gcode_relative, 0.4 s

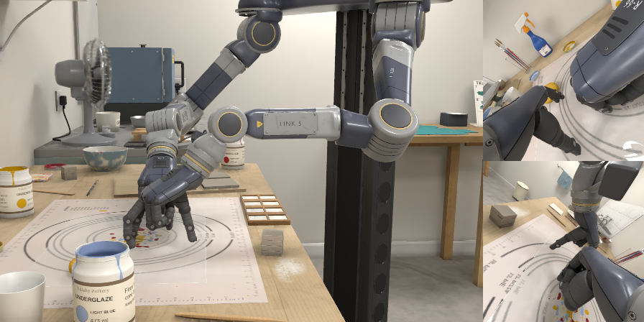R 556 -3 899, 13 15 -98, 64 74 20, 0, tips 21 44 81, 18 48 125, 6 43 74, -10 40 66, -22 39 60. L 618 62 899, 2 -1 -100, -89 45 -3, 96, tips 15 9 124, 23 -102 125, 6 -103 125, -10 -40 66, -22 -39 60. Base. Camera 1186 841 1206, -69 -70 -17, -71 70 0

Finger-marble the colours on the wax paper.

T1 G91 G1 X0.0 Y-0.2 Z-5.6
T2 G91 G1 X0.2 Y-0.1 Z-5.5 A0.0 B0.0 C0.0 S96.0
